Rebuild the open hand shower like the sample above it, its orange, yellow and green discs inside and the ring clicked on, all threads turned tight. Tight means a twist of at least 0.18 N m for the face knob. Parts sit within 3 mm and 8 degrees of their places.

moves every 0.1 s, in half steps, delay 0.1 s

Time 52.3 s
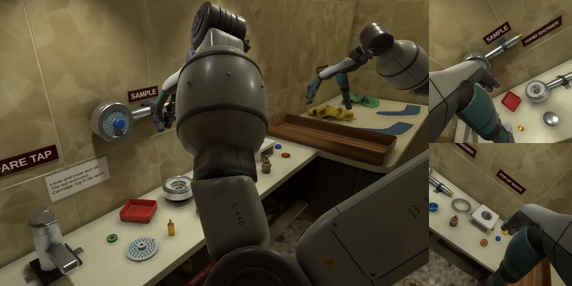C523 R604572506501600500419501559119t521486652i530630654m506630655e722576511 L480560412500600501580501440119t521514652i530370654m506370654e511573303

hold
Li499500500m500502500
Li497500500m500524498
Li494500500m500554482
Li493500499m502565454
Lm503545450
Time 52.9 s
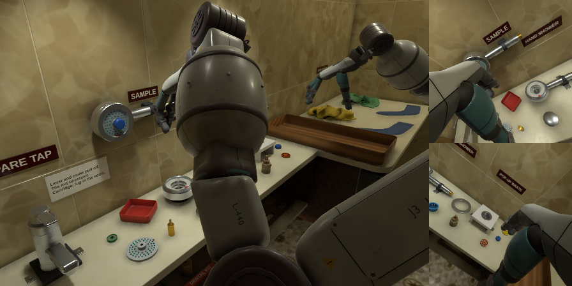C523 R604572506501600500419501559119t521486652i530630654m506630655e722576511 L480560412500600501580501440108t521514652i526370653m505400650e511573303

Lm502518466
hold
Lm500502492
Li500501500m500501494
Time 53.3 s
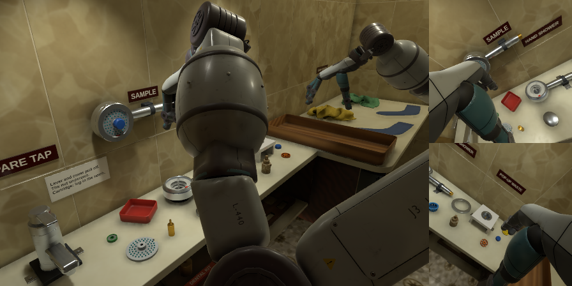C523 R604572506501600500419501559119t521486652i530630654m506630655e722576511 L480560412500600501580501440084t521514652i522374654m508445599e511573303

L496504500t500497501i500504501
L490512499500502500500t500493501i500506500
L482522496t500490501i499506499
L474528495500504500500t500490501i500507499
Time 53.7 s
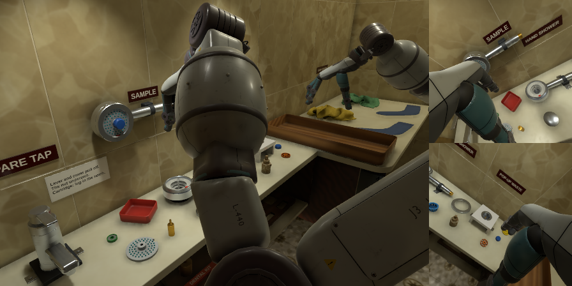C523 R604572506501600500419501559119t521486652i530630654m506630655e722576510 L480561412500600501580501440076t522510653i522381656m508446593e512573303

L468536494500506502500t500490500i500508499
L464542494498508502500t500490500i500509500
L459550493498508502500t500490499i500510495
L455554493500510502500t500491499i501510490
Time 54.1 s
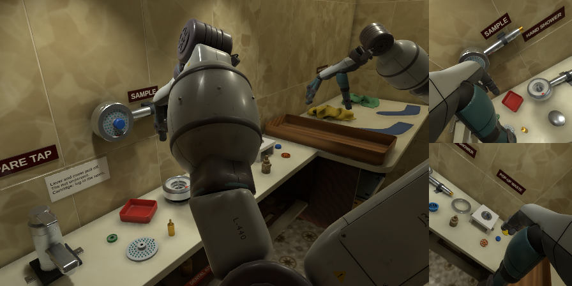C523 R604572506501600500419501559119t521486652i530630654m506630655e722576510 L473568410499600500577501437057t522496653i522392655m508446593e514575299

L451558490500510502500t500491493i502509485
L451558490500510502500t501489486i502508486
L451558490498512502500t502490483i502508491
L451560492498514504500t502494487i501504496
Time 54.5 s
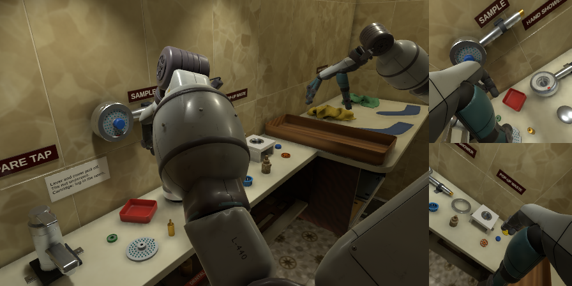C523 R604572506501600500419501559119t521486652i530630654m506630655e722576510 L464579409498600499573501431036t522482646i524407639m508446593e516577295

L449560492500514504500t501495493i501503499
L451558492500514504500t500496498i500502500
L451558490500512502500
L451558490498512502500t500498500
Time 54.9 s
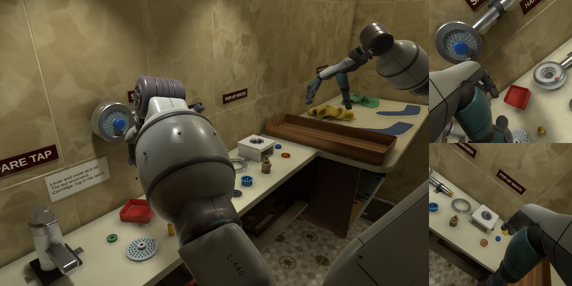C523 R604572506501600500419501559119t521486652i530630654m506630655e722576510 L453591407496600497566501425025t524474633i525412635m508446593e518578293

L451560490498514504500t500499500
L451558492500514504500t500497499i500503499m500500498
L451558492500512504500t500499500i500500501m500499500
L451556492498512504500i500499500
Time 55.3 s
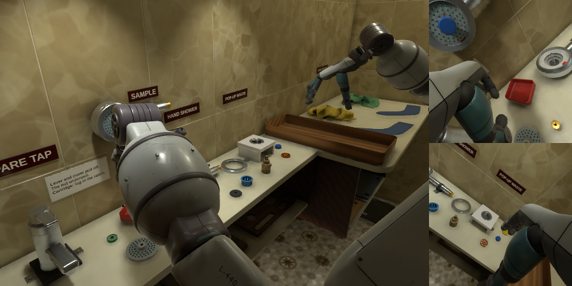C523 R604572506501600500419501559119t521486652i530630654m506630655e722576511 L443603405494600496558500419022t524472633i525413635m508446593e519580293

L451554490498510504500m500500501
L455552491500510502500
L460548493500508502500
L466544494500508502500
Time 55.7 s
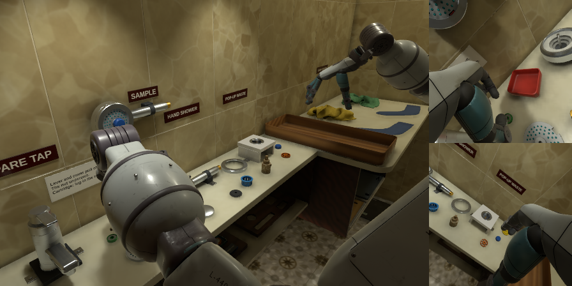C523 R604572506501600500419501559119t521486652i530630654m506630655e722576511 L433615404492600496552500414022t524471633i525412635m508446593e519581296

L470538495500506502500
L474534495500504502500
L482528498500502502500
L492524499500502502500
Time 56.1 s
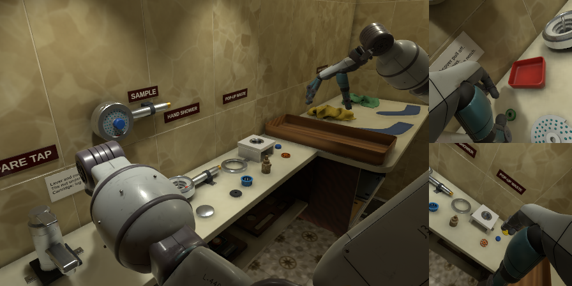C523 R604572506501600500419501559119t521486652i530630654m506630655e722576511 L426623403491600496548500412022t524471633i525412635m508446593e518582300

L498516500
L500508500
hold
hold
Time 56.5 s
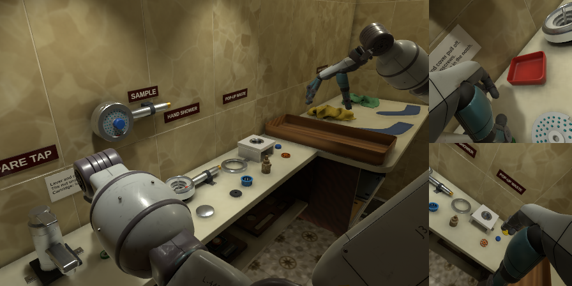C523 R604572506501600500419501559119t521486652i530630654m506630655e722576511 L425627403491599496547501412022t524471633i525412635m508446593e519583301

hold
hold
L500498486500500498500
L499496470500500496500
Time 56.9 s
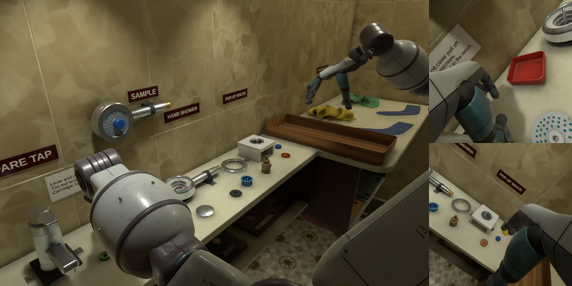C523 R604572506501600500419501559119t521486652i530630654m506630655e722576511 L425627403491599496547501412022t524471633i525412635m508446593e519583301

L502492452503500492500
L502492444505500491500
L501490440505500491500
L502494446503500490500
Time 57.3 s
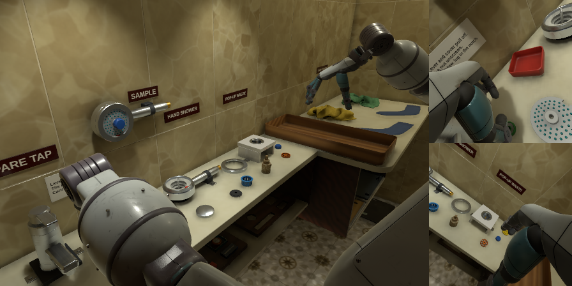C523 R604572506501600500419501559119t521486652i530630654m506630655e722576510 L425625393495600498547500412022t524471633i525412635m508446593e520582295

L500506462503500492500
L500516480
L501516492
L500506498500500498500
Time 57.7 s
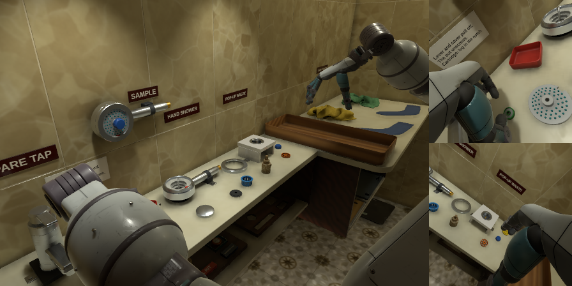C523 R604572506501600500419501559119t521486652i530630654m506630655e722576510 L426627386500600500547500412022t524471633i525412635m508446593e521581290

hold
hold
L500516500
L500532500
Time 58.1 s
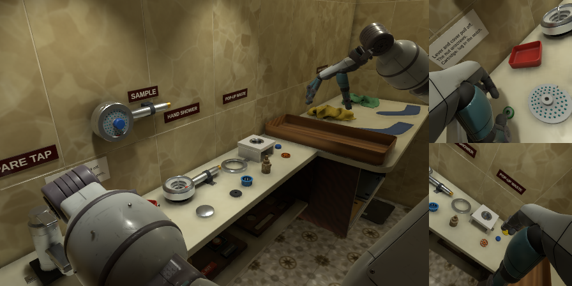C523 R604572506501600500419501559119t521486652i530630654m506630655e722576511 L426627386500600500547500412022t524471633i525412635m508446593e521581290

L502546500500502500500
L500544502
L500536502
L500524500
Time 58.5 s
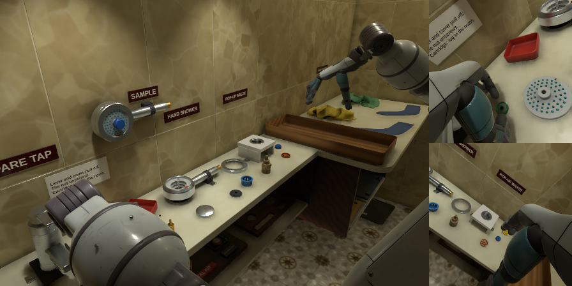C523 R604572506501600500419501559119t521486652i530630654m506630655e722576511 L426636386501600500546500411022t524471633i525412635m508446593e522583291

L500512498
hold
hold
Lt500498500i500501500
Lt500495500i500504501
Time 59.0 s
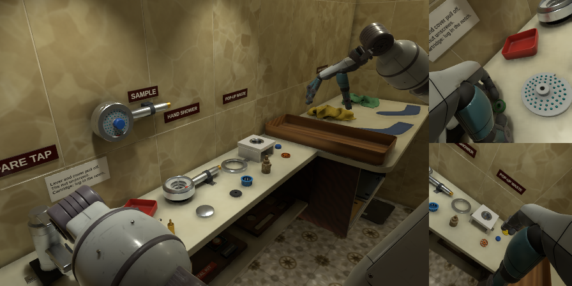C523 R604572506501600500419501559119t521486652i530630654m506630655e722576511 L426638386500600500546500411022t524471633i525412635m508446593e523585291

hold
Li501505500
Lt500498500i501505500
Li501505500
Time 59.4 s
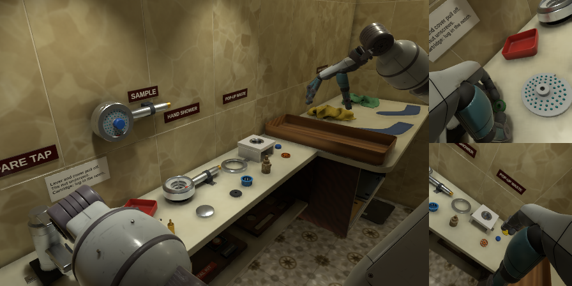C523 R604572506501600500419501559119t521486652i530630654m506630655e722576510 L426638386500600500546500411015t524467633i526417635m508446593e523585291

Lt500498500i500505500
Lt500497500i500505500
Lt500501500i500501500
Lt500499499i500502499m500500498
Lt500498498m500500496
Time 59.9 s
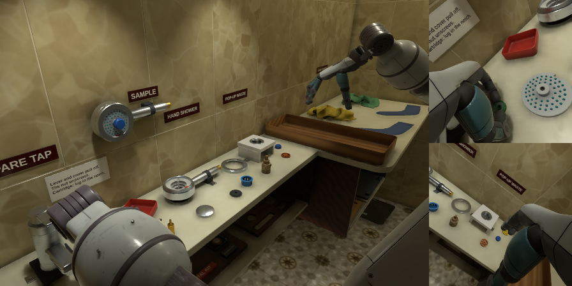C523 R604572506501600500419501559119t521486652i530630654m506630655e722576510 L426638386500600500546500411011t524465634i526422636m508446593e523584291

Lt501496498i501504498
Lm500500496
Lt500497500m500500496
Li501505498m500500496
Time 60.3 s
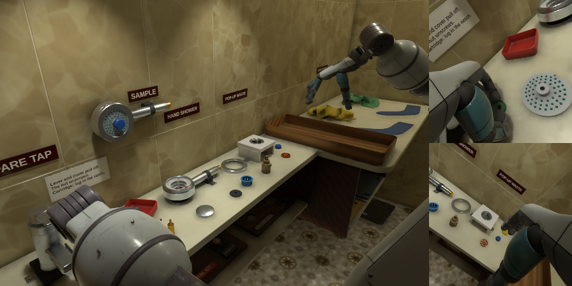C523 R604572506501600500419501559119t521486652i530630654m506630655e722576511 L426638386500600500546500411010t525464633i526422635m508446589e523584291

Lt500496499m500500496
L500500500
L500498500m500500496
L500496500t500495498i500506498
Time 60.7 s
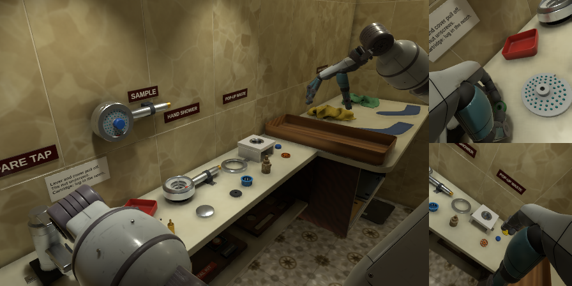C523 R604572506501600500419501559119t521486652i530630654m506630655e722576510 L426637386500600500546500411010t524464633i527423635m508446584e523584291

L500494500m500499497
L500494500
L500492500
L500492500
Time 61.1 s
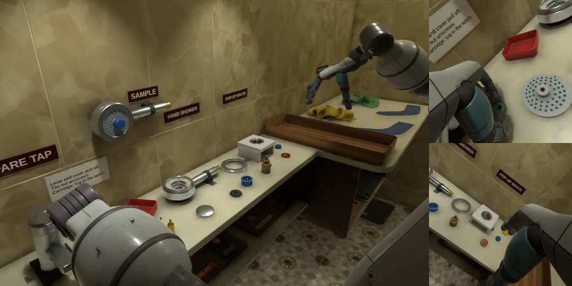C523 R604572506501600500419501559119t521486652i530630654m506630655e722576511 L426637386500600500546500411010t524464633i526423635m508445580e523584291

L500486502
L502478504
L505468511
L517466530
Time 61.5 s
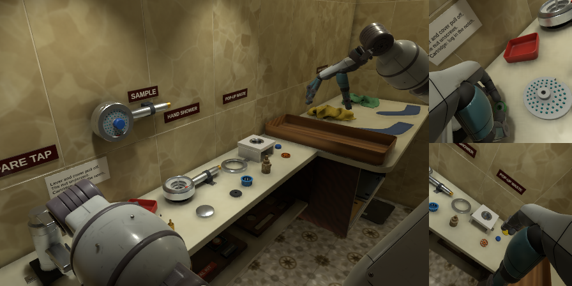C523 R604572506501600500419501559119t521486652i530630654m506630655e722576511 L426634386500600500546500411010t524464633i526423636m508445580e522583291

L530470552
L542474573e494502519
L548476586
L552476593
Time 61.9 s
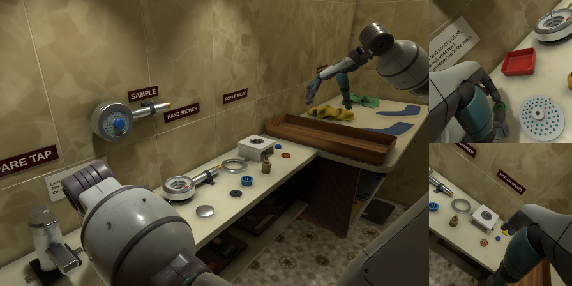C523 R604572506501600500419501559119t521486652i530630654m506630655e722576511 L432627396500600500546500411010t524464633i526423636m508445580e521583293

L554478593500500500500
L554476593
L554476593
L554476593
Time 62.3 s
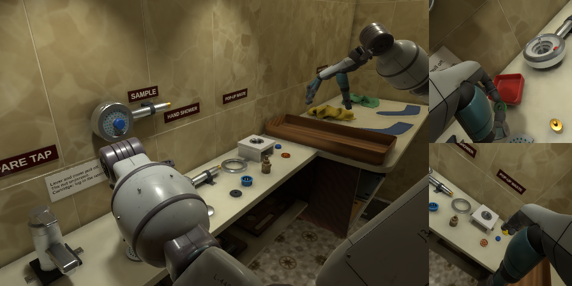C523 R604572506501600500419501559119t521486652i530630654m506630655e722575511 L443622414500600500546500411010t524464633i526423636m508445580e520586301

L554476595
L554478593500500500500
L552478591
L547478582
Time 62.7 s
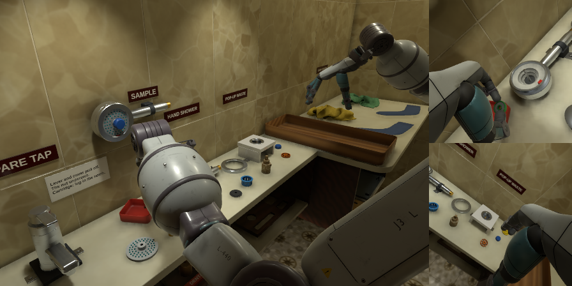C523 R604572506501600500419501559119t521486652i530630654m506630655e722575511 L454618433500600500546500411010t524464633i526423636m508445580e519589314

L544482575
L535486564
L530496552
L518506532
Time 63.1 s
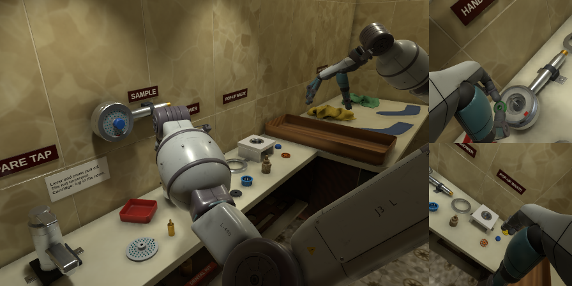C523 R604572506501600500419501559119t521486652i530630654m506630655e722575511 L463614449500600500546500411010t524464633i526423636m508445580e519590326

L510516517
L504514504
hold
L500500500
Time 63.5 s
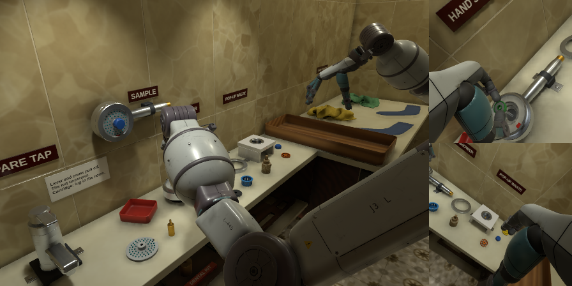C523 R604572506501600500419501559119t521486652i530630654m506630655e722576510 L466616454500600500546500411010t524464633i526423636m508445580e520591329

hold
hold
L498502502498500498500
L496506504496500496500
L493506505495500493500
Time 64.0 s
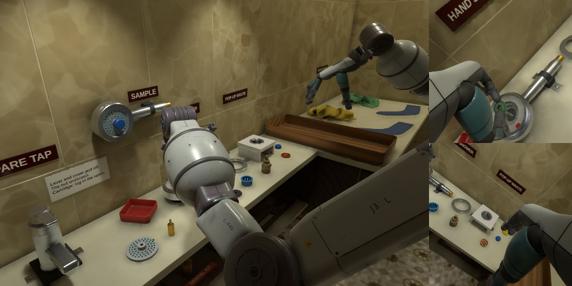C523 R604572506501600500419501559119t521486652i530630654m506630655e722576510 L466616454501600500546499411010t524464633i526423636m508445580e520591329

L496508504495500493500
L498506504
L498508500
L500506500
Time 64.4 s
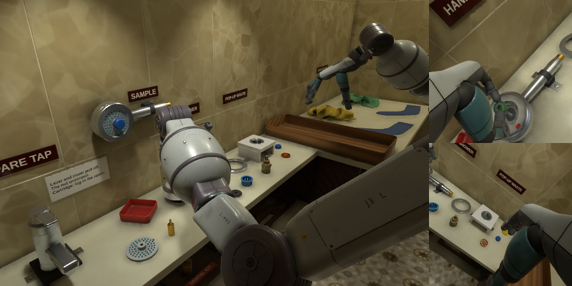C523 R604572506501600500419501559119t521486652i530630654m506630655e722575510 L465618454505600496546495411010t524464633i526423636m508445580e519590332

L500508498
L500510500
L500510500
L500512500
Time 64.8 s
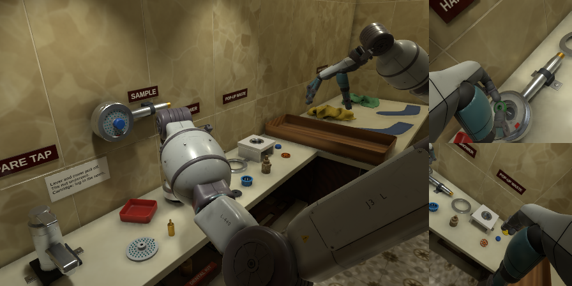C523 R604572506501600500419501559119t521486652i530630654m506630655e722576510 L465619454505600496546495411010t524464633i526423636m508445580e519591332

L500514500
L500514500
L500514500
L500512500
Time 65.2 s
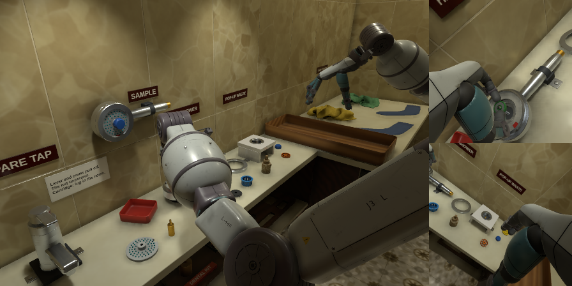C523 R604572506501600500419501559119t521486652i530630654m506630655e722576510 L465622454505600496546495411010t524464633i526423636m508445580e520592332

L500510500
L498506500
hold
L500500500
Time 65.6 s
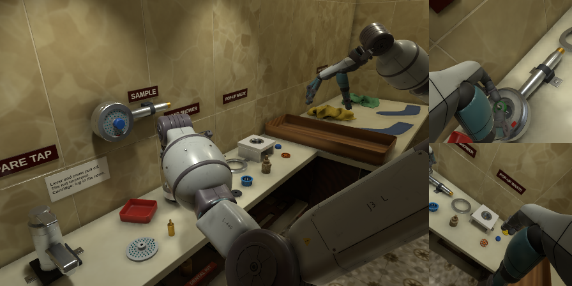C523 R604572506501600500419501559119t521486652i530630654m506630655e722576510 L465624454505600496546495411010t524464633i526423635m508445580e520592332

hold
hold
Ri499500500m500492500
Ri496500500m500468494
Ri493500499m501439471 Li501507497m500500499
